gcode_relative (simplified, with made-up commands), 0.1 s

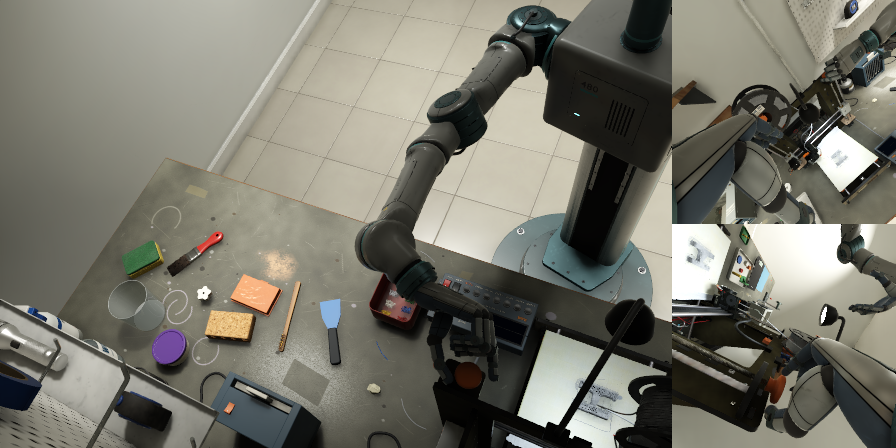R 726 127 1224, 71 66 -25, -67 74 5, 26, tips 15 16 122, 15 79 123, 6 36 86, -9 31 78, -18 32 70. L 398 302 1366, 0 0 -100, -99 -17 0, 93, tips 15 10 122, 21 -103 119, 4 -105 123, -13 -106 119, -28 -102 98. Camera 899 263 2063, -24 -46 -85, -66 72 -21

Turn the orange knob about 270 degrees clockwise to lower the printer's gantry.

T1 G91 G1 X0.3 Y0.2 Z-0.1 A0.0 B0.0 C0.0 S26.6
